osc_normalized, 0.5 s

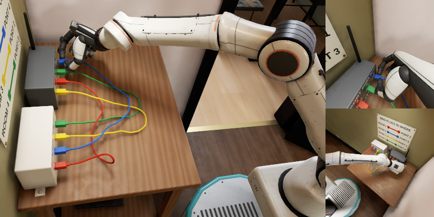R 742 -529 49, 54 8 -84, 10 -99 -3, 1, tips 22 51 153, 33 82 158, 9 64 89, -15 61 79, -31 60 72. Base. Camera 673 212 717, -25 -60 -76, -96 21 16

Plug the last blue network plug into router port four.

[0.027, 0.004, 0.000, 0.000, 0.000, 0.000, 1.00, 0.000, 0.000, 0.000, 0.000, 0.000, 0.000, 0.000, 0.000, 0.000, 0.000, 0.000, 0.000, 0.000, 0.000, 0.000, 0.000, 0.000, 0.000]
